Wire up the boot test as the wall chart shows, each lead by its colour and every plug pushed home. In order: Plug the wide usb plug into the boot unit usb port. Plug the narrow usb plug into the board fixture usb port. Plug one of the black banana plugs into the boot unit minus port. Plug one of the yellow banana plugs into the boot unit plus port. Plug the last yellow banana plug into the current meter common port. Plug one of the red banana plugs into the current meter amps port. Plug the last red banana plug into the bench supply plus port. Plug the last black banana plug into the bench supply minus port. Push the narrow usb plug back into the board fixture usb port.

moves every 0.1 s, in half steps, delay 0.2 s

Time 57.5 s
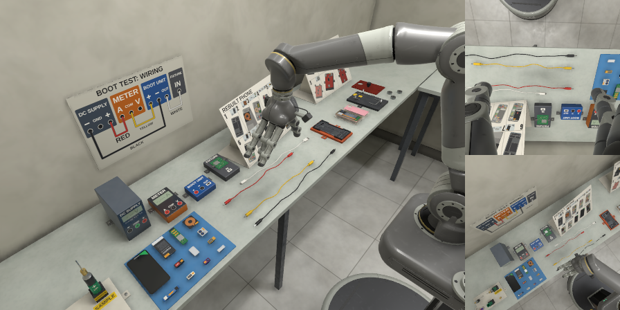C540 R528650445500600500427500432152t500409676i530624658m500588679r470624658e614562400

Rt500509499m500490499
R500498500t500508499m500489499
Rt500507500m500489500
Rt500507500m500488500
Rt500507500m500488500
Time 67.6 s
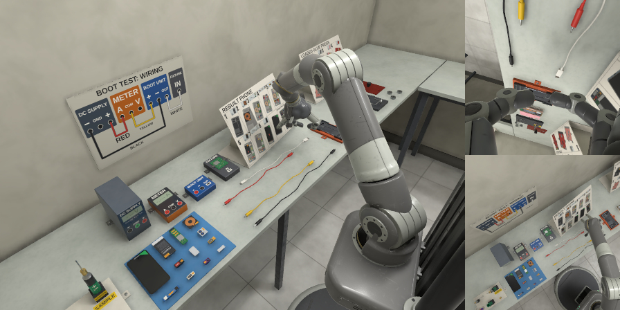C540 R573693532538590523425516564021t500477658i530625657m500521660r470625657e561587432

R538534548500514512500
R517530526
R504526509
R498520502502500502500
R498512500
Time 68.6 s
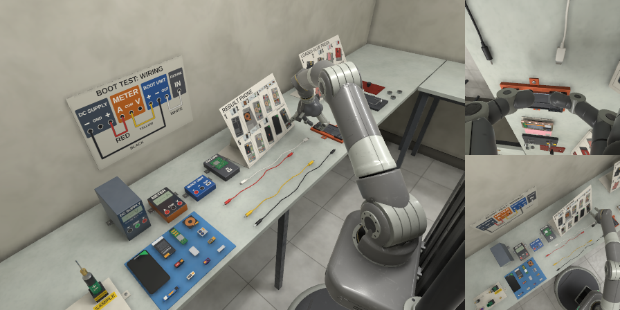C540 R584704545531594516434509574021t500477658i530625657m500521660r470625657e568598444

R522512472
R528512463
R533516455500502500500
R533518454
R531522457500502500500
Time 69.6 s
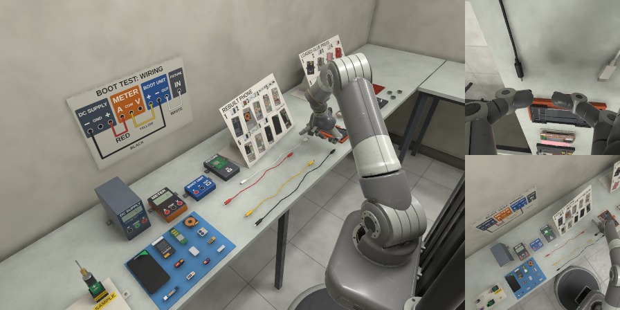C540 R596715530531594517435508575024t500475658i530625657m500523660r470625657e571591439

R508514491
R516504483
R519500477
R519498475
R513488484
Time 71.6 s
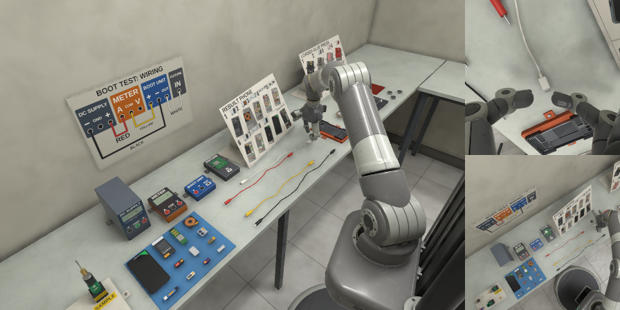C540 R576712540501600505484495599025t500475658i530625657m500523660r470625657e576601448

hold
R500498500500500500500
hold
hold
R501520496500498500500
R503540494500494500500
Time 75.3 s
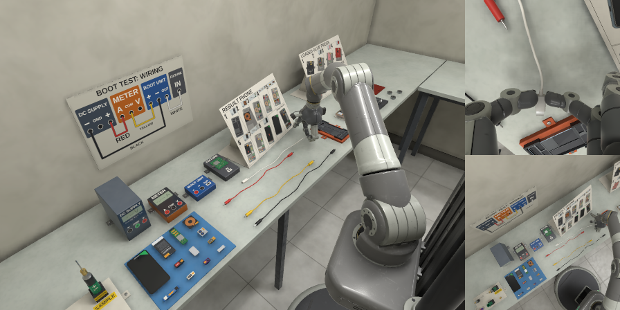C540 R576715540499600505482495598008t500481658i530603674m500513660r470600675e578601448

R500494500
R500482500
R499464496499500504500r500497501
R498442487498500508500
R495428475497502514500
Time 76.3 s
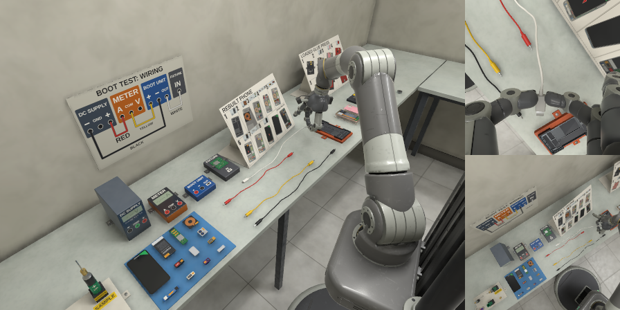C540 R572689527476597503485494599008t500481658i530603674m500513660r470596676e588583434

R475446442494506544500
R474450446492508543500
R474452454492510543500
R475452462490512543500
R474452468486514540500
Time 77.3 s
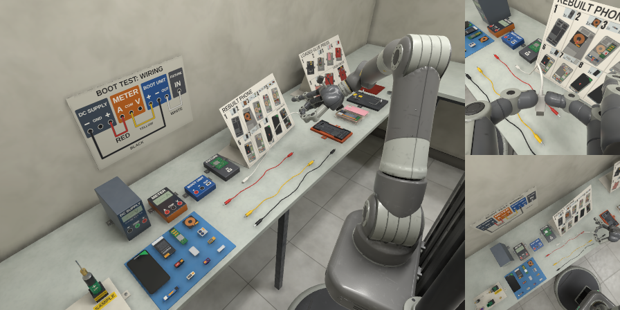C540 R556660505416554504511508599008t500481658i530603674m500513660r470596676e603572417

R477448491477518534500
R478446490477516532500
R480446486475516532500
R483444480475516532500
R485442473473514532500
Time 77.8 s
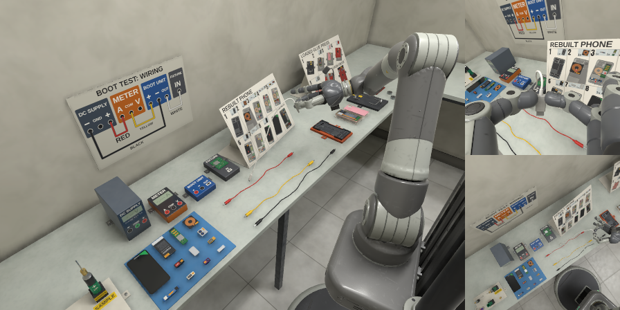C540 R549644502405528511521534592008t500481658i530603674m500513660r470595677e604570413

R486438465472514529500
R490436455472516527500
R493432444471516525500
R490446447471516521500
R483476462473516515500
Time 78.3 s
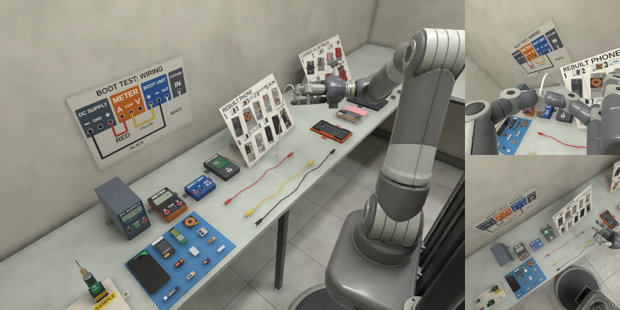C540 R546626491403506522521563575008t500481658i530603674m500513660r470595677e599563398

R479518494478516510500
R478558528485516505500
R480584549491518502500
R480592551498518502500
R479594543500518500500e518530573
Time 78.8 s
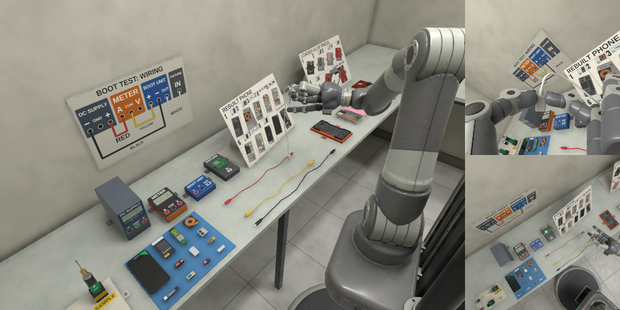C540 R541634493407503537526577558008t500482658i530603674m500513660r470595677e596562397

R479596537500518498500
R478598530500518498500
R471602521500518498500
R466600510500516498500
R457596500498516498500
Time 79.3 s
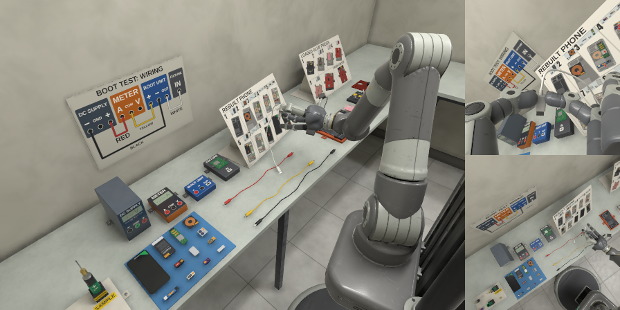C540 R535661503414502552534577554008t500482658i530603674m500513660r470595677e600573419

R443586487500516498500
R428572474503514496500
R417554464508514491500e457536543
R409536456515512487500
R405520455522510482500
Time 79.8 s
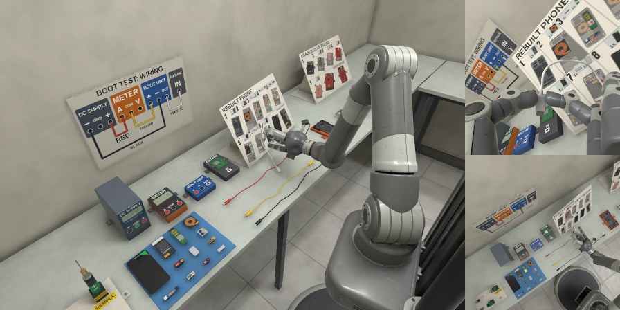C540 R518682499422503563544574551008t500481658i530603674m500513660r470595677e593586436

R403510455527508477500
R409504456530508473500
R415502457530506471500
R416502459528504471500
R418500460528502471500e430504480
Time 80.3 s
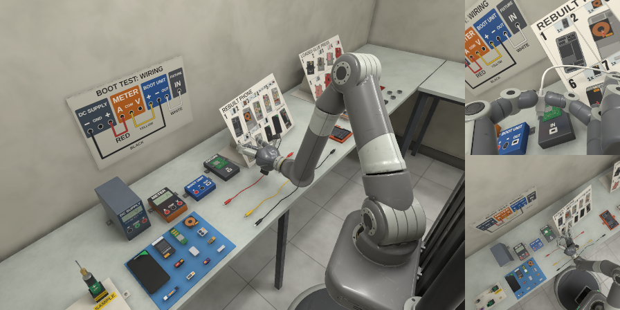C540 R492685487428503569562547563008t500481658i530603674m500513660r470595677e571589437

R419502458530502469500e432508481
R417506457530502471500
R414518459528500473500
R416534459525500474500t500518487m500476485
R435550467520500479500
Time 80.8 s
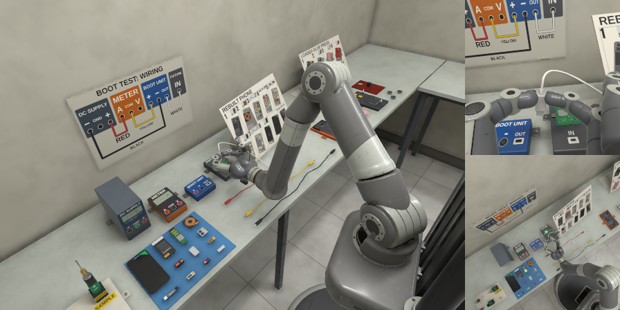C540 R469688475430503571571508570008t500481658i530603674m500513660r470595677e550592432

R459558478513500486500
R482554490506500491500e463548511
R494542497503498496500t500519489m500471480
R500530500
R500520500500500500500
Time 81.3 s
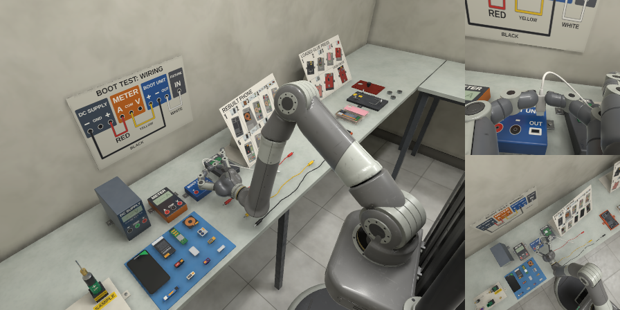C540 R459702470430503571571491570008t500482658i530603674m500513660r470595677e535605432

R502512500
hold
hold
hold
R501504496500498498500
R501508494
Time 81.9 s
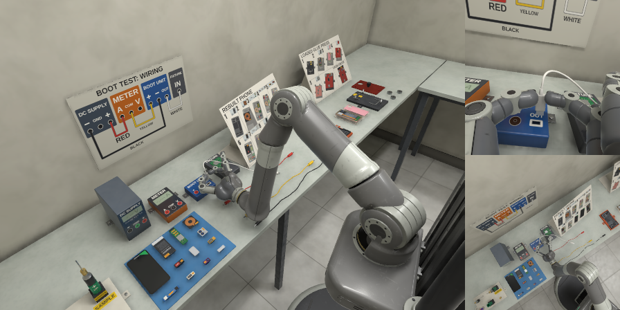C540 R459705470430503571571491570008t500482659i530603674m500513661r470595677e533608433

R501510494500496500500
R501510494500496500500
R503510494500496500500
R501510494500496500500
R498508500
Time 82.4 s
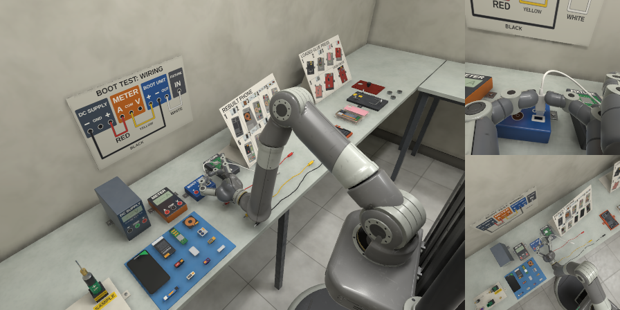C540 R459707469428503569568490572008t500482659i530603674m500513661r470595677e533610433

R495506503
R497504504
R497504504
R497504504
R497506504
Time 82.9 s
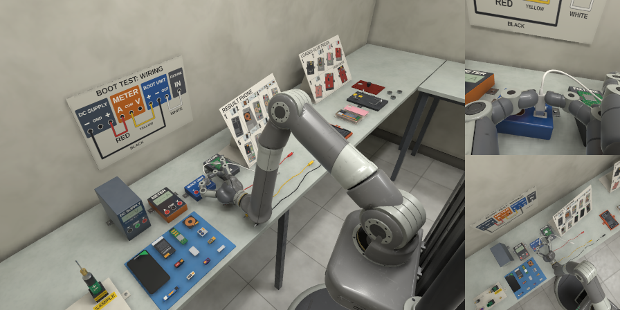C540 R458709469427503568568490573007t500482659i530603674m500513660r470595677e532611434

R498506502
R500506500
R503508496
R505510493500500498500
R505512493
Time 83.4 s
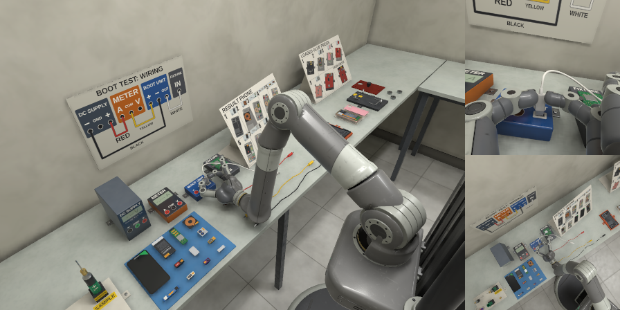C540 R458709470427503568568490573008t500482659i530603674m500513660r470595677e532612434

R503514494
R502516498
R502516498
R503516496
hold
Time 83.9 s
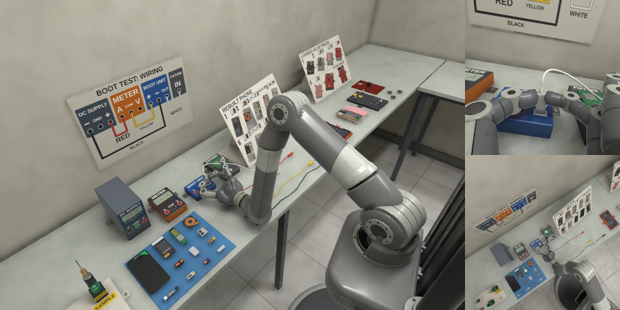C540 R458710469427503568568490573008t500482659i530603674m500513661r470595677e531613434

hold
R500510498
hold
hold
R500504498
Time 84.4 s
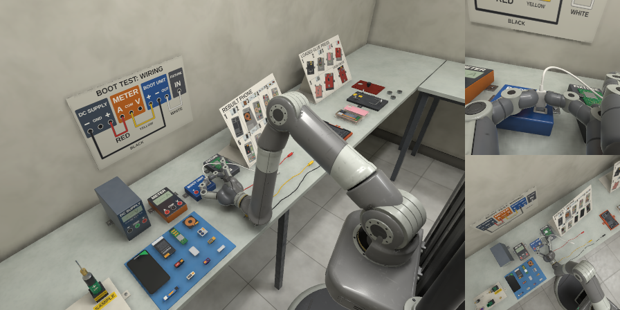C540 R459711469427503568567489573007t500482659i530603674m500513661r470595677e531613434

R500498498t500517489m500475483
R500496498t500507496i500502499m500488494
Rt500499500i500501500m500501500
Rt500498500m500502500
R500500500t500496500m500504500
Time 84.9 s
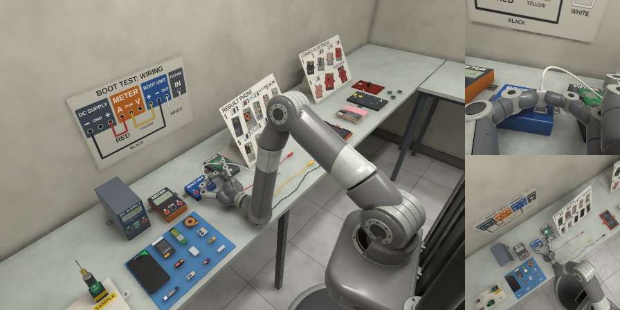C540 R459711469427504568567489573007t500482659i530603674m500513661r470595677e531612433

Rt500495500i500499500m500505500
Rt500494500i500509494m500508500r500512493
Rt500496499i500514490m500506499r500517491
Rt500498499i500518487r500519489
Rt500500499r500516489
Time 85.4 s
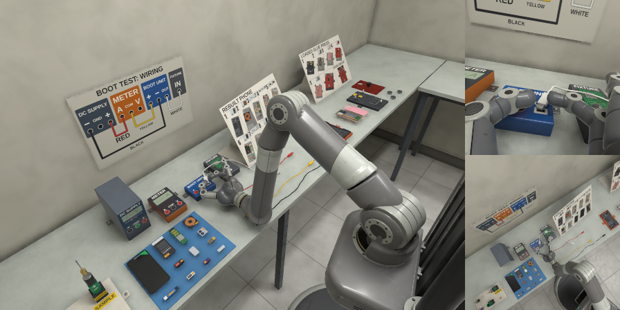C540 R459710469427504568567490573019t500477659i530606671m500519661r470600674e531612433

Ri500509492r500510492
R500494500498500500500i500505495r500510492
R500486500494502499500i500504497r500507494
R497480504490504498500
R495478505489506496500
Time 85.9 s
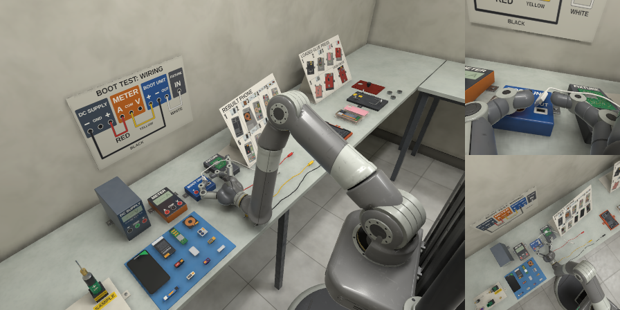C540 R459709469427505568568490573022t500476658i530623658m500522660r470622660e532610433

R495484507489506496500r500503497
R492492509488504498500
R495498507492502498500
R498498502
hold
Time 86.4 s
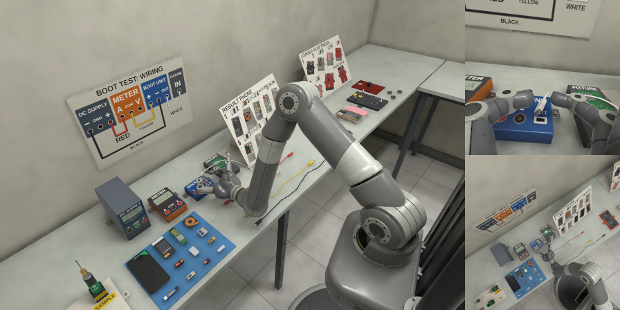C540 R457706471431513571571496570022t500476658i530625657m500522660r470621660e538604433

Rt500503500m500497500r500503497
Rt500505500m500495500
hold
Rt500504500m500495500
Rt500503500m500495500
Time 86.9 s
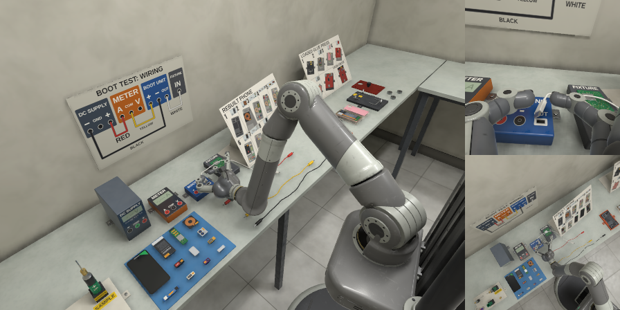C540 R457706470430514571571496571017t500479658i530625657m500519660r470621660e538604433

Rt500503500m500495500
Rt500504500m500495500
Rt500504500m500495500
Rt500504500m500495500
Rt500504500m500495500
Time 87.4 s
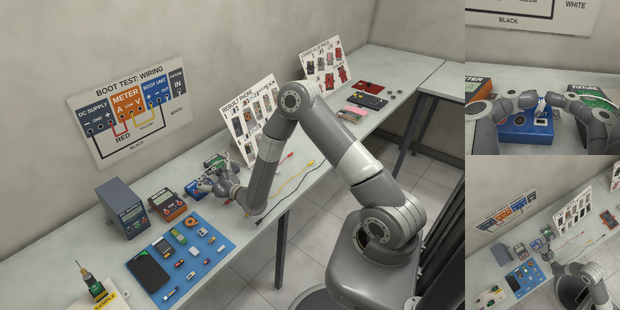C540 R457706470430514571571496571005t500483658i530625657m500512660r470621660e538604433

Rt500505500
R504500499t500505500m500498500e505502505
R509502498t500501499m500498499
R511504498t500502498i500497502m500496498r500501499
R509504496i500495504r500499501
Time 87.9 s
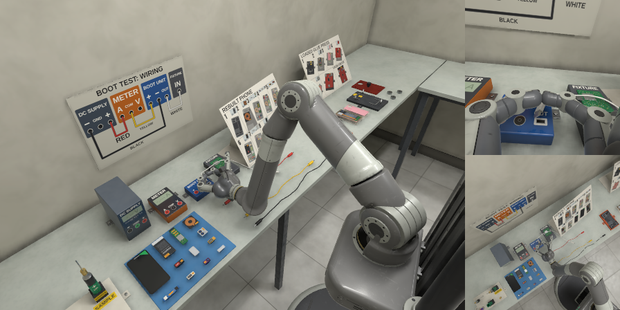C540 R458706470431514571571496570000t500488659i530625657m500508661r470621660e539604434

R507506497i500494505r500498502
R504508499i500492506m500496498r500498501
R502510498i500492506r500498501
R500510498i500493505r500499501
R500510500t500501499m500497498r500495504
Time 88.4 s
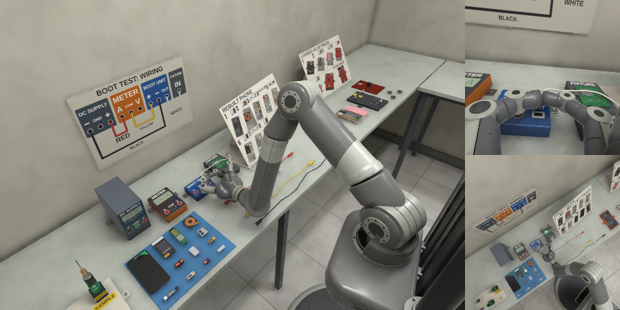C540 R460708470430514570571496571000t500488658i530617663m500507660r470617663e538605434

R500512500i500497502
Rr500498501
hold
R498496500r500499500
R500488500r500496502
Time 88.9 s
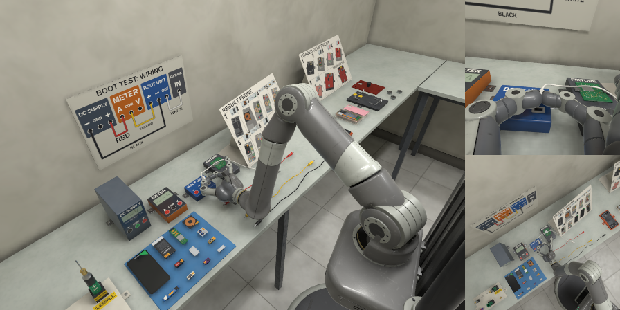C540 R460710469431514571571496570000t500487658i530611667m500507660r470614666e537607435

Rr500496503
R500496500t500501499
hold
Rm500498499
hold
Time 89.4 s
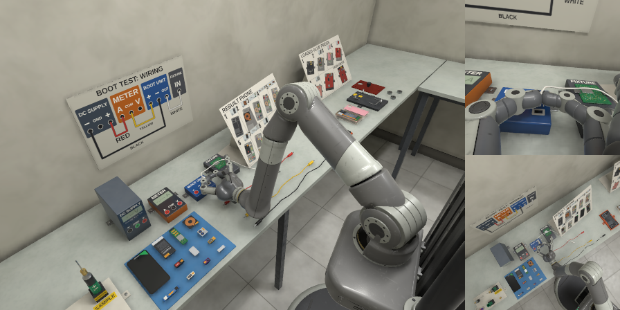C540 R460708469430514571571496571000t500487658i530611667m500507660r470611668e538605434

Rt500498499i500502499m500502499r500502498
Rt500492500i500508494m500509500r500508494
Rt500487501i500513490m500516500r500513490
Rt500489500i500512491r500512491
hold
Rr500503497
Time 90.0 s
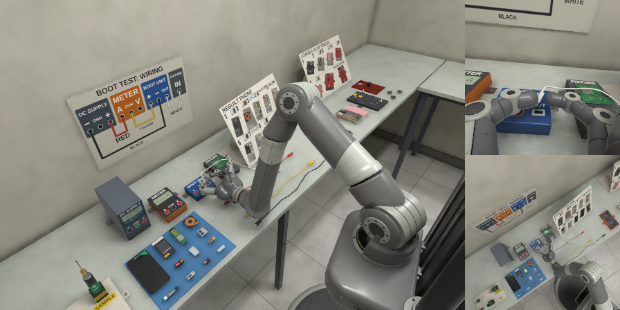C540 R460708469430514571571496571019t500477658i530622659m500520660r470622660e538605434

Rt500499500
hold
R507496493m500499500r500504497
R515492485i500502498
R523484474t500501500r500504496
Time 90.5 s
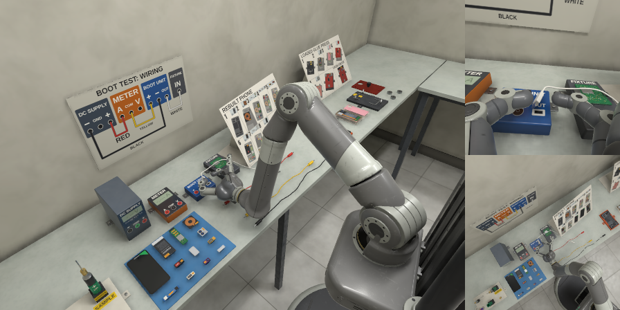C540 R460708469430514571571496571025t500475658i530623658m500523660r470621660e538605434

R530476469r500501499
R530470469e515470485
R525468474e517470485
R515478485e511480488
hold
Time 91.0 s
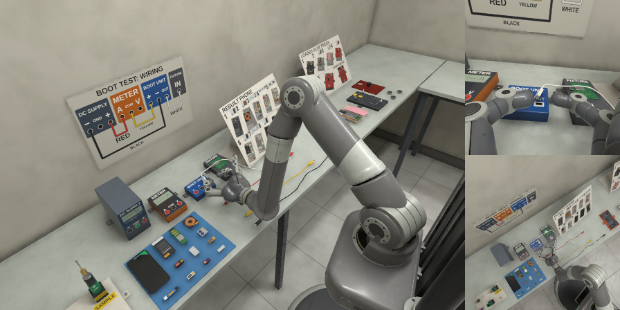C540 R468701461430514570571496571024t500475658i530623659m500522660r470625657e541597430

hold
R500500502
hold
B503500500
B513500500
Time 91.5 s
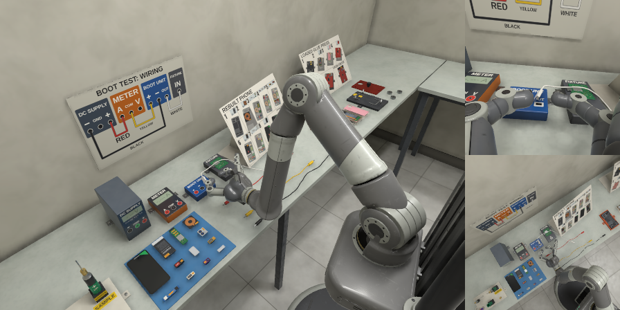C540 R468700461430514570571496571024t500475658i530623659m500522660r470625657e541596429

B524500499
B529500499
B522500500
hold
hold
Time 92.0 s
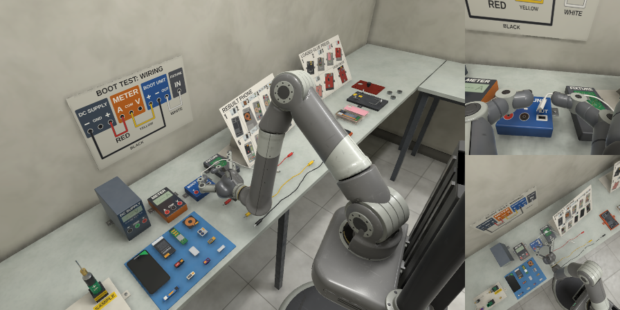C540 R458701467431514571571496570024t500475658i530623659m500522660r470625657e532597435

hold
hold
hold
hold
hold
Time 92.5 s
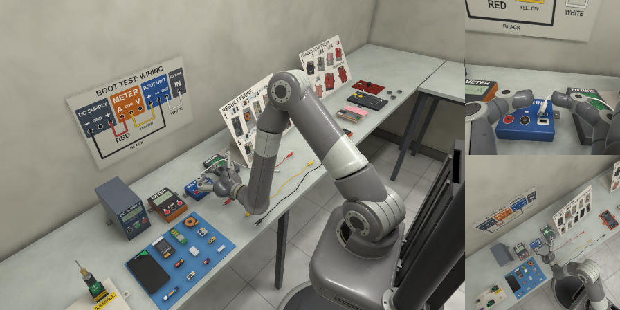C540 R459700467431514571571496570024t500475658i530623659m500522660r470625657e532597435

hold
R500492500
R502486500
R506482501491494504500
R507482503482488509500
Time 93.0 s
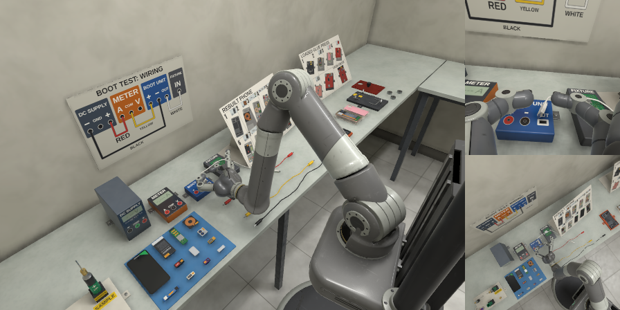C540 R459699467431514571571496570024t500475658i530623659m500522660r470625657e533595434

R513482509476482510500
R516482511469476510500
R520480512464470509500
R524480513460466506500
R524482513461466501500
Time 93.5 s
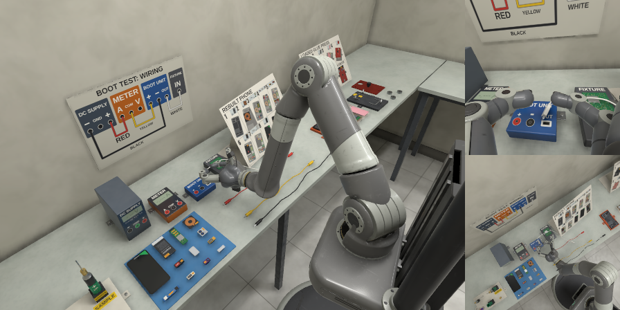C540 R462694468418523552556522580023t500475658i530623659m500522660r470625657e553586436

R520484512467468494500e586472488
R516486511471472490500e575482492
R514488513476476487500e562490496
R510490512481480484500e546492495
R506490509483482484500
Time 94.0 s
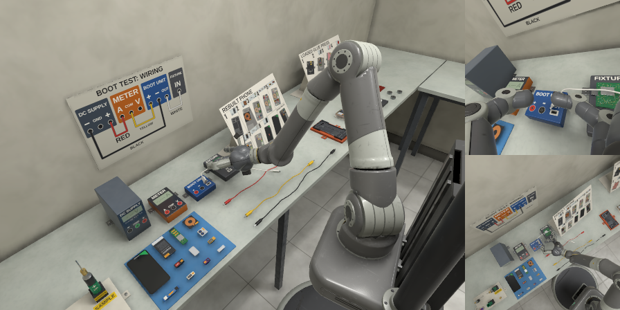C540 R467690470409538519536545581023t500475658i530623659m500522660r470625657e575579434

R506490509483482482500
R504492511484484479500e484484477
R500492508485486475500e455478467
R497492506487488473500e444480465
R499494506485490471500e443484469
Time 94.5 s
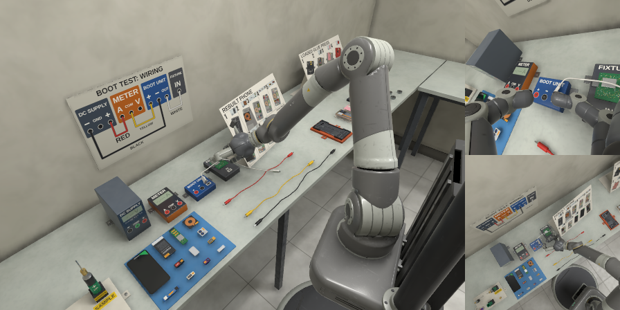C540 R468688472417555499533552579023t500475658i530623659m500522660r470625657e574576430

R497494506484494466500
R493494507485496460500
R487498504486498457500
R483500505485502450500
R481504504484508446500
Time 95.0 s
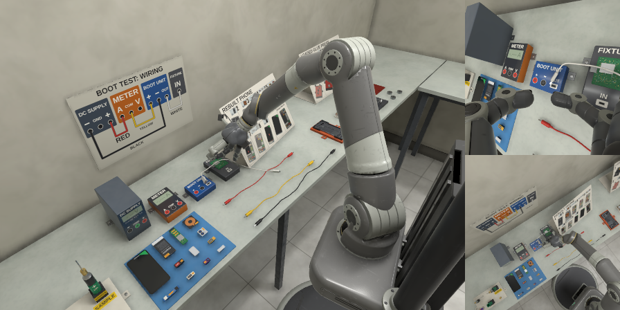C540 R468687474440578485547550573023t500475658i530623659m500522660r470625657e559574423

R479506502484512446500
R477510502486516446500
R473512501486518448500
R470516498486522448500
R470520498485524450500
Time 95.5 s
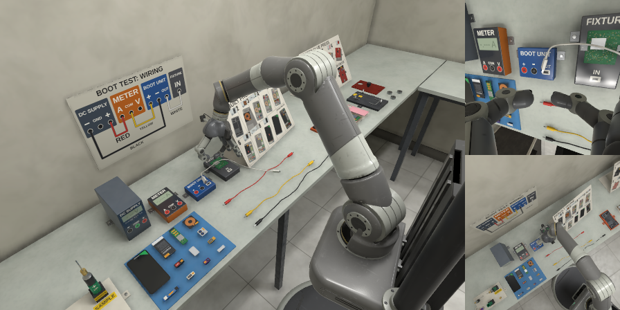C540 R463689475481595477576529558023t500475658i530623659m500522660r470625657e536584423

R470524496486526455500
R472528497488528459500
R472534497488526465500
R474544497489522471500
R482546497492516480500
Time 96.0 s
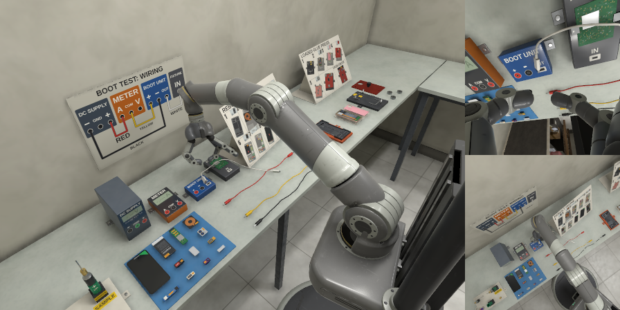C540 R456696475514593466594498533023t500475658i530623659m500522660r470625657e514609430

R491538494496508491500
R499526496
R500518498
R498510500
R498504500
